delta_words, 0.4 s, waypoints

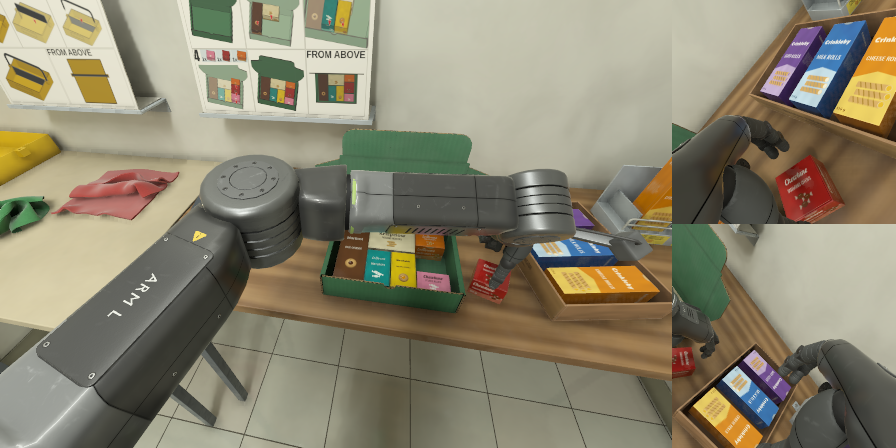R 446 183 254, -2 100 8, -24 -8 97, 71, tips 15 4 125, 24 90 126, 7 90 126, -10 41 66, -22 39 59. L 278 403 326, 0 100 0, -51 0 -86, 74, tips 15 -2 124, 24 -91 125, 7 -91 125, -10 -40 66, -21 -39 59. Base. Head 11 34. Camera 475, -2 68 74, 100 3 0

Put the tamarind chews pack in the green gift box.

R right 0 tipaway 0 close 1t500500500i500500500m500500500r500500499l501499499 L down 30 tipaway 0 open 1t500500500i500501500m500499500r500499500l500500499 B500500500 E497500
